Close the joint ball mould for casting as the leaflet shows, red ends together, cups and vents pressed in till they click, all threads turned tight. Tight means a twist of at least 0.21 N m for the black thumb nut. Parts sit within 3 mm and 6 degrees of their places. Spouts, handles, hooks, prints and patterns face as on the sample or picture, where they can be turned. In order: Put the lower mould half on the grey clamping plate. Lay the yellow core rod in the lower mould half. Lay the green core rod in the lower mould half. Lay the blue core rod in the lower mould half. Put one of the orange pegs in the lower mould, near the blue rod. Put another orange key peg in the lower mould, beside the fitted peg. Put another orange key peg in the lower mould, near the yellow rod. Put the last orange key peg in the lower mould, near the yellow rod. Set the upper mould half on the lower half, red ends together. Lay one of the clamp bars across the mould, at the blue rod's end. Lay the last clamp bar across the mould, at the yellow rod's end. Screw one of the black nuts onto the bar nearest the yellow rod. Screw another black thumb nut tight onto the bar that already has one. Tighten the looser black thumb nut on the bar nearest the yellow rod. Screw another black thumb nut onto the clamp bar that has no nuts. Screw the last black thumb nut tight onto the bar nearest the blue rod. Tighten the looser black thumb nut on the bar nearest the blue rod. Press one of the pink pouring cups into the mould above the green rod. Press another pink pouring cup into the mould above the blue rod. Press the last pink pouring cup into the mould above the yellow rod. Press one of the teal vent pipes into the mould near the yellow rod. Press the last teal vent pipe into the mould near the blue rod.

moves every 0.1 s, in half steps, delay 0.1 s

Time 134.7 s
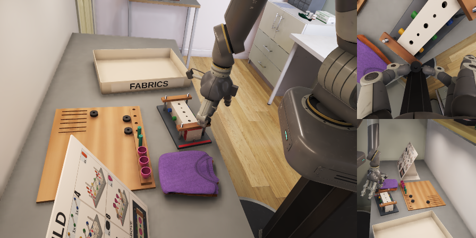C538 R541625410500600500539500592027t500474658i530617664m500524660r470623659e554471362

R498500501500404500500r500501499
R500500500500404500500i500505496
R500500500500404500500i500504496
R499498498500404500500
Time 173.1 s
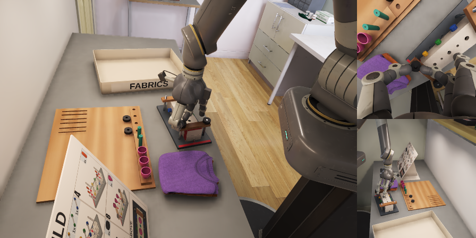C538 R519625402500600501543500590018t500477658i530598675m500518661r470594676e549476351

R498500501499400498500t500495500m500504500
R498500501498398501500t500497500m500504500
R500500500498400501500i500503498m500504500r500504498
R500500500500400500500i500514491r500516492
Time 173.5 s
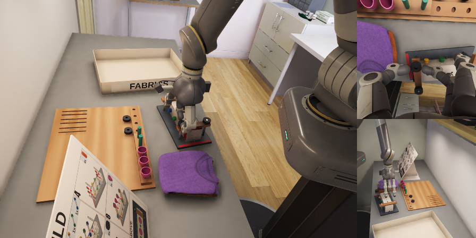C538 R519625401500600500468500595026t500473658i530598675m500523661r470594676e552472361

R499500498500398500500t500501500i500520487m500501499r500520489
R499498498500400500500i500519487r500519488
R500500500500400500500i500514490r500514490
R500500500500400500500i500508493r500512491e509494529
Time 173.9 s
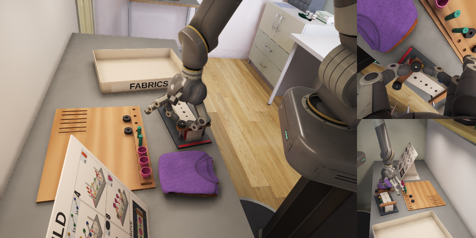C538 R519625401500600500411500545027t500473658i530617663m500524660r470614665e555470370

R500500500500400500500i500505496
R499500498500400500500r500505496
R500500500500400500500i500502498
R502500499500400500500
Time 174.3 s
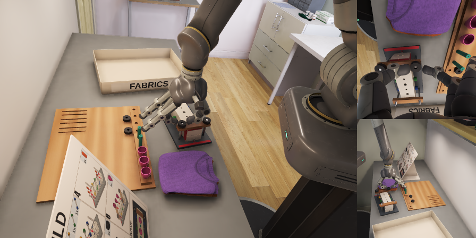C538 R519625401500600500405500468027t500474658i530624657m500524660r470624658e557468377

R502500499499400498500
R502500499499400498500i500504497
R500500500500400500500i500503497
R502500499500400500500i500504496e510498522
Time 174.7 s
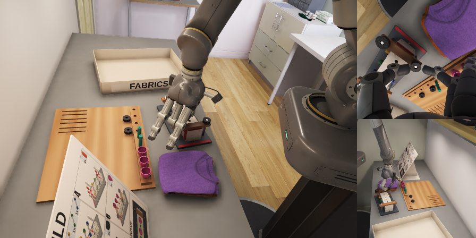C538 R519625401500600500456500410027t500474658i530623659m500524660r470625657e559468384

R502500499500400500500i500501499
R502500499500398500500
R501500502500400500500
R501500502500400500500
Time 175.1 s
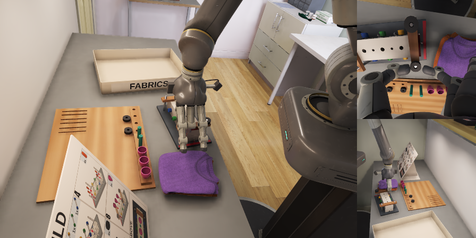C538 R519625401500600500532500405027t500474658i530625657m500524660r470625657e562468390

R500500500500400500500
R503500501500408500500
R503500501500444500500
R500500500500482500500
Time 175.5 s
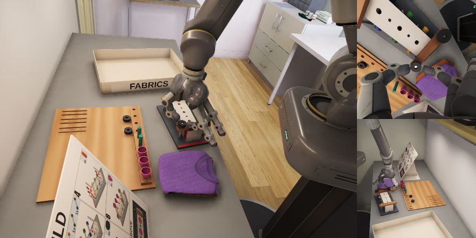C538 R520625401500600501586500450027t500474658i530625657m500524660r470624657e564468396

hold
hold
Rt500504500m500496500
Rt500505500m500495500
Rm500495500
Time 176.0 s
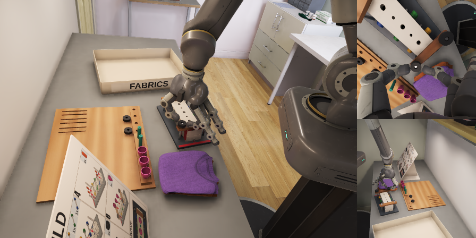C538 R520625401500600500588500452026t500474658i530625657m500524660r470624657e565468397

Rt500504500m500495500
Rt500498500m500495500
Rt500500499m500498499
Rt500503497i500495504m500493496r500498502
Rt500507496i500493506m500489494r500494505
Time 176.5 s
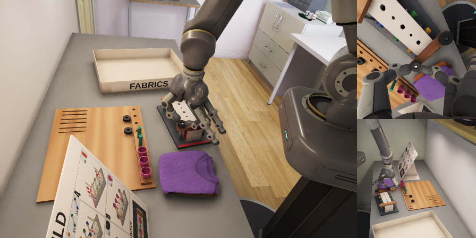C538 R520625401500600501588500452019t500476658i530625657m500518661r470624657e565468397

R500500500500506500500t500508496i500493506m500487493r500490508
R500500500500544500500t500509496i500492506m500486493r500491507e494498483
R500500500500582500500i500492506r500492506
R499500498500600500500i500492506r500492505
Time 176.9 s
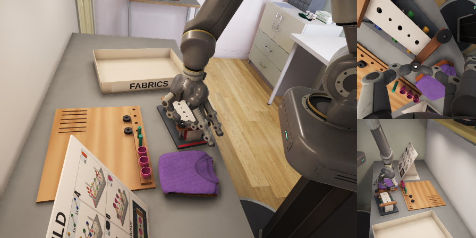C538 R520625401500600500580500440018t500477658i530617663m500518660r470616664e564468395

R500500500498602501500i500492505r500492505
R500500500498602501500i500492505r500492505
R500500500500602500500i500492505r500492505e487500466
R500500500500602500500i500492505r500492505
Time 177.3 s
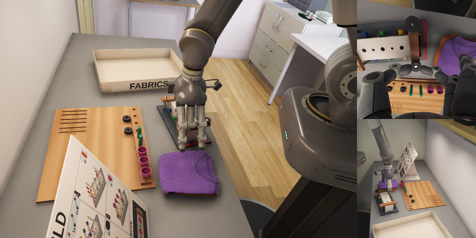C538 R519625401500600500514500401018t500477658i530607670m500518661r470607670e562468390

R500500500500602500500i500492504r500493504
R500500500500602500500i500495502
R500500500500602500500
R500500500500602500500i500497501
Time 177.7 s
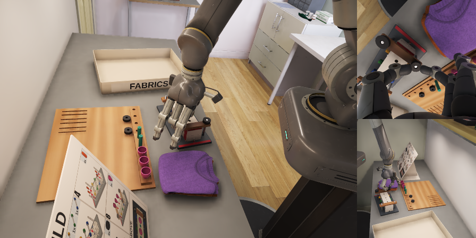C538 R519625401500600500439500421018t500477658i530598675m500518661r470599675e559468383

R500500500500602500500
R500500500500602500500e486504464
R500500500500602500500
R500500500500600500500
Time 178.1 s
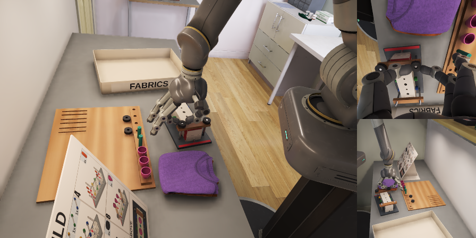C538 R519625401500600500401500488018t500477658i530596676m500518661r470598675e557469376

R500500500500600500500
R500500500500602500500
R500500500500602500500
R500500500500602500500e487512456
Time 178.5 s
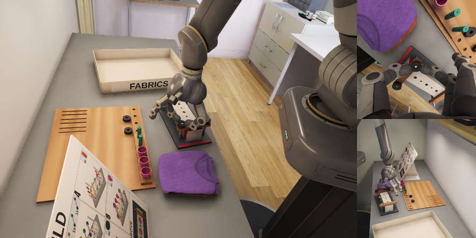C538 R519626402500600500422500562018t500477658i530596676m500518661r470598675e554470369

R500500500500602500500
R502500499502600499500
R502500499502600499500
R502500499500602500500
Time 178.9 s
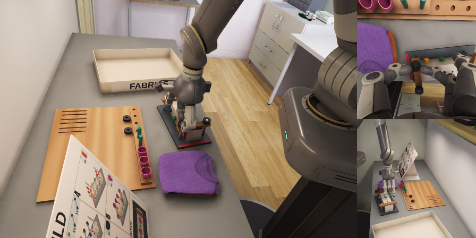C538 R519626402500600500490500599018t500477658i530596676m500518661r470598675e551473359

R499500498500594500500
R499500498500558500500
hold
hold
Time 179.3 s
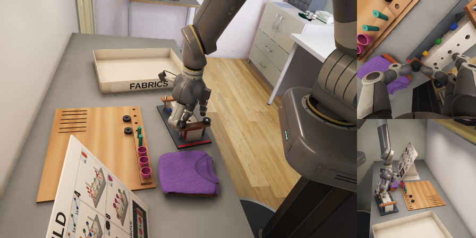C538 R520626402500600500552500586018t500477658i530596676m500519661r470598675e549476351

hold
R500500500500494500500t500504498m500492496
R500500500500482500500t500499500m500499500
R498500501500448500500t500498500m500502500
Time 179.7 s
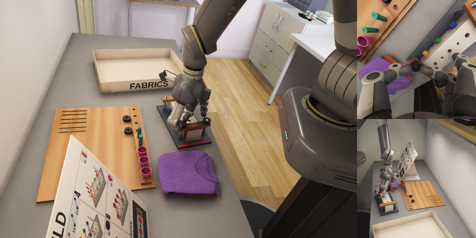C538 R520626402500600500552500586018t500477658i530596676m500518661r470598675e549476351

R498500501500416500500t500497500m500503500e508486533
R498500501500400500500t500495500m500505500
R500500500500398500500t500497500i500508496m500505500r500507496
R500500500500398500500i500513493r500512493
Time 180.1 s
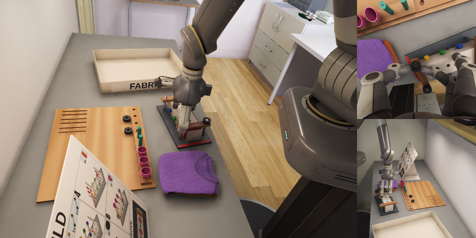C538 R519626402500600500498500600023t500475658i530596676m500521661r470598675e550473358

R498500501500398500500i500519489m500501499r500516490
R497500499500400500500t500501500i500519488r500515490
R499498498500400500500i500515489r500514490
R502498499500400500500t500501500i500510492r500510492
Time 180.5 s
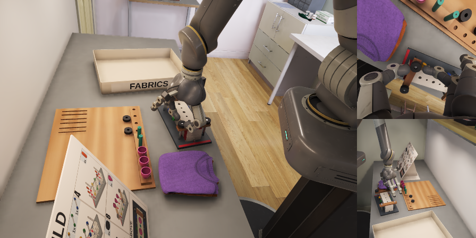C538 R519626401500600500427500569027t500473658i530614666m500524660r470613666e554470368

R500500500500400500500r500507494
R499500498500400500500i500504497
R499500498500400500500
R502500499500400500500r500501499
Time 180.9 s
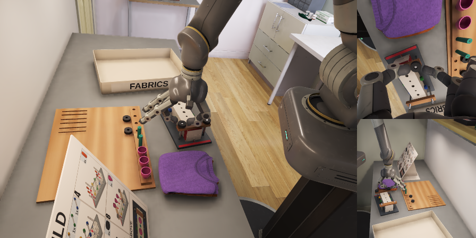C538 R519626401500600500400500497026t500474658i530623658m500524660r470623658e557469375

R502500499500400500500e507498525
R500500500500400500500
R500500500500400500500
R502500499500400500500
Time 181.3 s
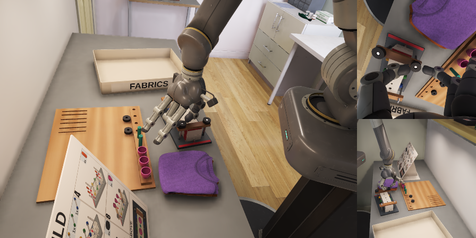C538 R519626401500600500431500427026t500474658i530625657m500524660r470624657e559468382

R502500499500400500500
R502500499500400500500
R503500501500398500500
R503500501500400500500
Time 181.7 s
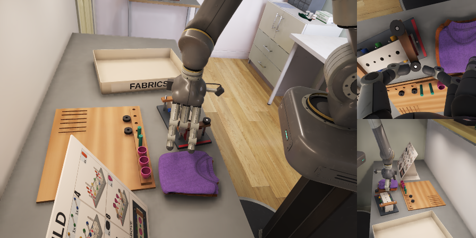C538 R519626401500600500503500400026t500474658i530625657m500524660r470624657e561468389

R500500500500400500500e509502522
R500500500500400500500
R501500502500406500500
R501500502500444500500
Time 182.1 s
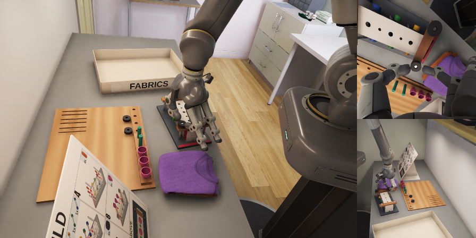C538 R519626401500600500573500432026t500474658i530625657m500524660r470624657e564468395

R500500500500482500500
hold
hold
Rt500504500m500496500
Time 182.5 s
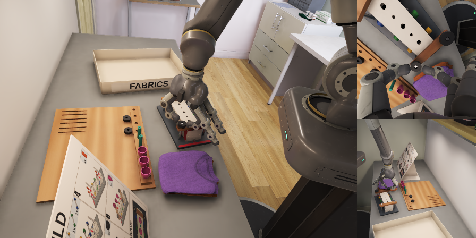C538 R519626401500600500588500453026t500474658i530625657m500524660r470624657e564468397

Rt500505500m500495500
hold
Rt500504500m500495500
Rt500498500m500495500
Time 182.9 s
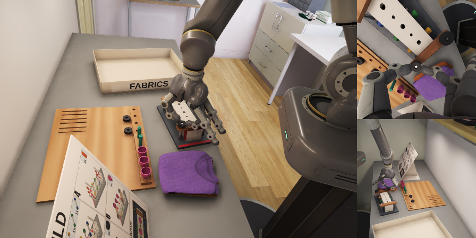C538 R519626401500600500588500453019t500477658i530625657m500520660r470624657e564468397

Rt500500499m500497499
Rt500504497i500497503m500493496r500495505
Rt500508495i500493506m500489493r500493506
R500500500500508500500i500491507m500488493r500493506
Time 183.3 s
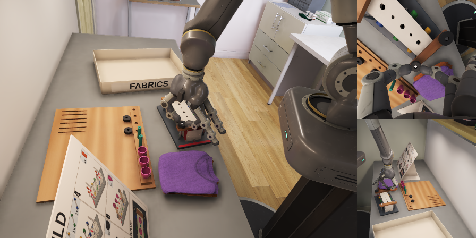C538 R520626401500600500588500452019t500476658i530624658m500518660r470623659e564468397

R500500500500544500500t500510496i500490508m500486493r500492506
R500500500500582500500i500492506r500492506
R500500500500600500500r500492506
R500500500500602500500i500498501r500492505
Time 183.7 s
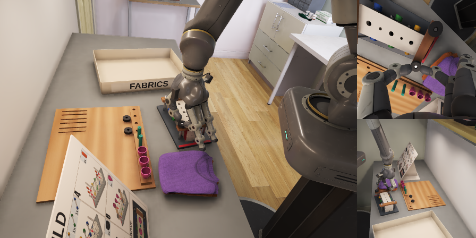C538 R519626401500600500560500420018t500477658i530610669m500518660r470613666e563468394

R500500500500602500500r500492505
R500500500500604500500
R500502500500602500500i500502499r500493504e485500465
R500502500500602500500
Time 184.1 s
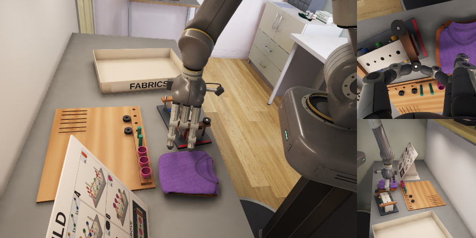C538 R519626401500600500484500401018t500477658i530604673m500519661r470605672e561468388

R500502500500602500500
R500502500500602500500t500509495r500496502
R500502500500602500500
R500502500500600500500
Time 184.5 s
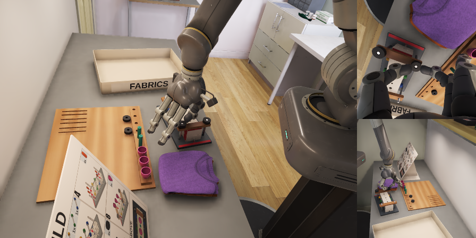C538 R519626401500600500418500442018t500477658i530607671m500519661r470599675e558468381

R500500500498600501500
R500500500500602500500r500498501
R500502500500602500500e485508461
R500502500500602500500
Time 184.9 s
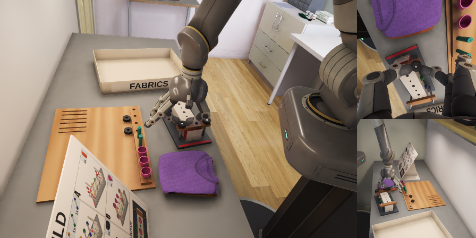C538 R519626401500600500402500518018t500477658i530607671m500519661r470598675e556469375

R500500500500602500500
R500500500500602500500
R500502500500600500500
R500502500500600500500
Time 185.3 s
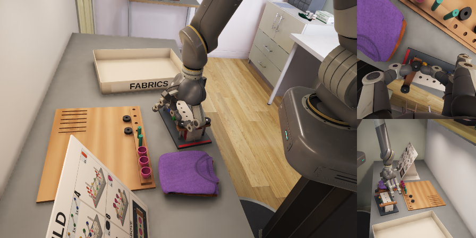C538 R519626402500600499443500582018t500477658i530607671m500519660r470597676e553471367

R500500500502602499500
R500500500502602499500e482520447
R500502500500602500500
R500502500500594500500
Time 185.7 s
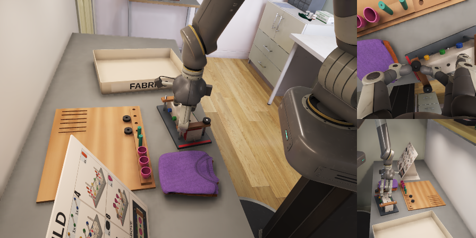C538 R519626402500600500519500598018t500477658i530607671m500519661r470597676e550474357

R500500500500558500500
hold
hold
hold
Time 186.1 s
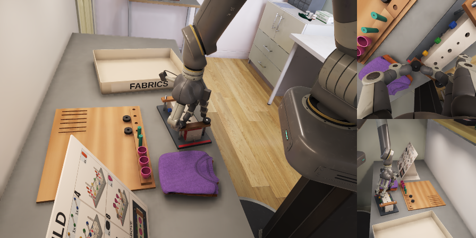C538 R520626401500600500553500585018t500477658i530607671m500519661r470597676e548477351

R498500501500494500500t500504498m500492496
R498500501500484500500t500499500i500501500m500499500
R498500501500448500500t500498500m500502500
R498500501500414500500t500497500m500503500
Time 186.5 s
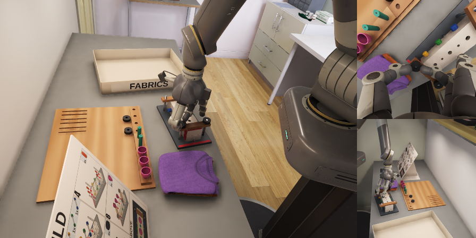C538 R519626402500600500543500590018t500477658i530607671m500519661r470597676e548476351

R500500500500400500500t500495500m500505500
R500500500500398500500t500497500i500502499r500504498
R500500500500398500500i500510493r500515491
R498500501500398500500i500512491r500517490e513490534
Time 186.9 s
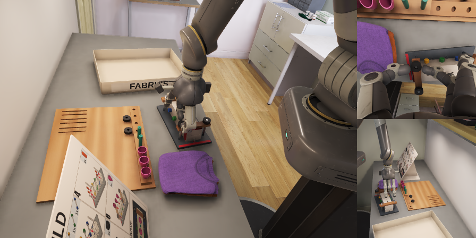C538 R519626401500600500469500595026t500473658i530609670m500523661r470598675e551472361

R500500500500400500500i500508494r500516490
R499500498500400500500t500501500i500505496m500500499r500515489
R499500498500400500500t500501500i500505496r500511491
R500500500500398500500i500505496r500508493
